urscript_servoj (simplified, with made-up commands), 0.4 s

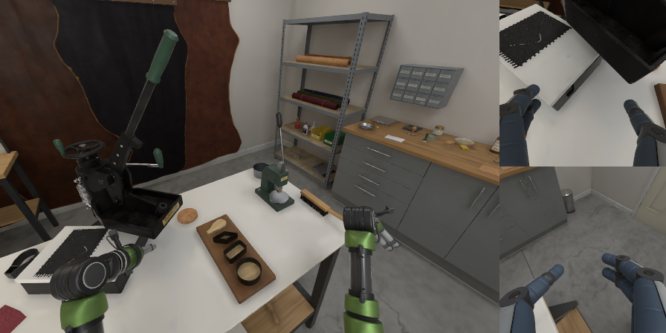R joints 14 23 104 -27 -74 145, 603 -510 1034, -5 -74 -67, -100 6 0, 55, tips 0 -36 145, 12 36 147, -12 36 146. L joints 19 6 132 31 -90 101, 564 348 1035, 57 35 -74, 53 -85 1, 123, tips 0 71 145, 12 -70 147, -12 -70 147. Torso joints 597. Base. Camera 124 -5 1626, 85 -5 -52, -6 -100 0
right: servoj([0.2524, 0.3982, 1.8222, -0.4705, -1.2906, 2.5297])
right: rq_move(144)
right: set_thumb([0.000, -0.036, 0.145])
right: set_index([0.012, 0.036, 0.147])
right: set_middle([-0.012, 0.036, 0.146])
left: servoj([0.3335, 0.1082, 2.3068, 0.5451, -1.5628, 1.7625])
left: rq_move(5)
left: set_thumb([0.000, 0.071, 0.145])
left: set_index([0.012, -0.070, 0.147])
left: set_middle([-0.012, -0.070, 0.147])
set_torso([0.597])
set_base([0.000, 0.000, 0.0000])

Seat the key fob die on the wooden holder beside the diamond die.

right: set_thumb([0.000, -0.037, 0.145])
left: servoj([0.5267, 0.2525, 2.1193, 0.5258, -1.5282, 1.7584])
